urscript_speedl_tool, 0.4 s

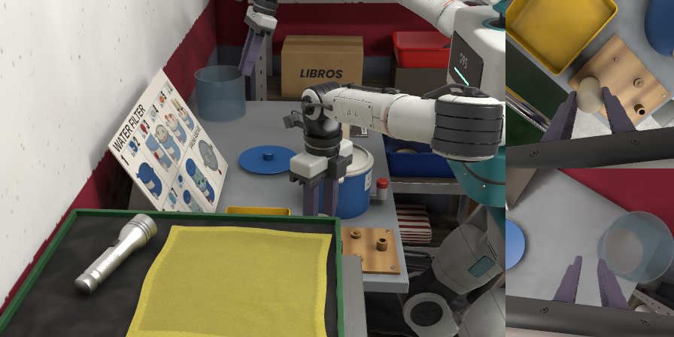R -38 590 1690, -33 94 -10, -28 0 96, 28. L 111 671 1004, 0 100 0, 69 0 73, 43. Base. Camera 1535, -1 47 88, 100 3 0

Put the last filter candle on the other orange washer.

speedl(in_tool([0.000, 0.000, 0.000, 0.00, 0.00, 0.00]), a=5) # right
rq_move(199) # right
speedl(in_tool([0.010, 0.020, -0.155, 0.00, 0.00, -0.19]), a=5) # left
rq_move(179) # left
set_base([0.000, 0.000, 0.000])
